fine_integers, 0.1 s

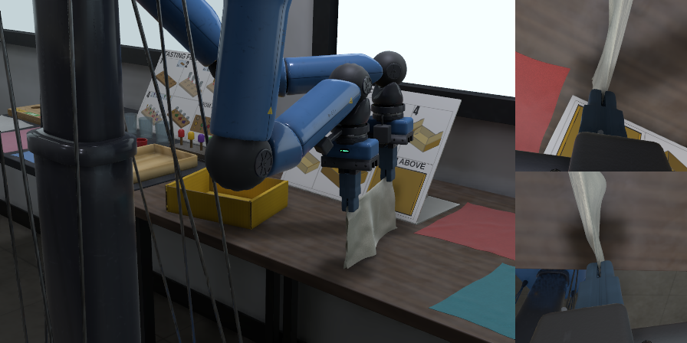R 312 -207 130, 1 -5 -100, 24 -97 6, 2. L 522 -156 129, 1 -6 -100, -23 97 -6, 2. Base. Camera -687 -894 553, 70 65 -29, 68 -73 1
31224,-20716,12955,30640,3684,87,194,52175,-15557,12910,-3695,31123,-967,189,0,0,0

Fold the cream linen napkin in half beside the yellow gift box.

30782,-19147,11340,30194,3631,227,0,51752,-13911,11325,-3699,31070,-1619,0,0,-9,0
